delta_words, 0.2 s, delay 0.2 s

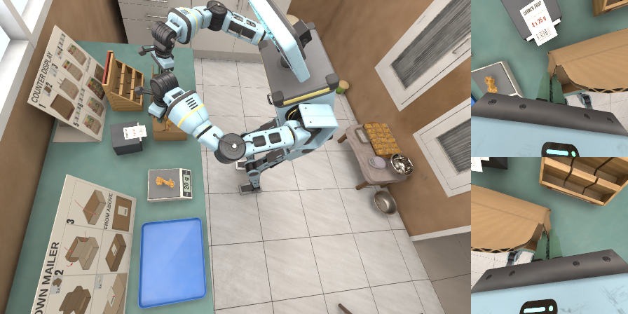R -198 805 822, -15 99 -6, -61 -5 79, 3. L -165 805 583, -16 99 2, 37 4 93, 2. Base. Camera 987, 16 87 47, 98 -18 0

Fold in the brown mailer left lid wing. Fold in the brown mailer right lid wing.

R right 22 down 9 near 15 tipnear 6 cw 31 tipleft 8 open 1 L right 18 down 7 away 20 tipaway 4 ccw 31 tipleft 9 open 1
